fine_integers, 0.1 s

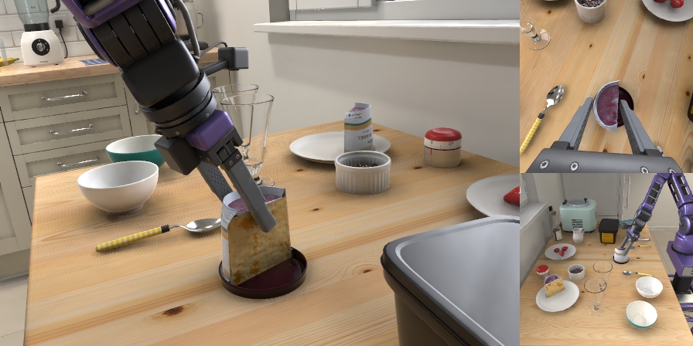R 391 18 73, 43 12 -90, 27 -96 0, 50. Camera 224 -433 293, 36 87 -34, 91 -40 -7
39100,1836,7294,-29712,-4053,-6943,5035

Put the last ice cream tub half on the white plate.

39093,1879,7084,-29712,-4045,-6963,5035
